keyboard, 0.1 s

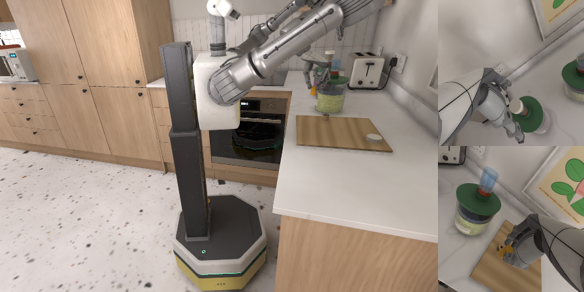R 386 257 968, 0 100 0, 97 0 -26, 15, tips 16 33 134, 26 65 135, 7 65 135, -11 45 62. L 556 106 1319, 0 100 0, -94 0 33, 104, tips 9 10 133, 25 -112 135, 6 -113 135, -11 -113 131. Base. Camera 1311, -3 47 88, 100 6 0

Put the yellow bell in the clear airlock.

R> d11 r18 w10 x15
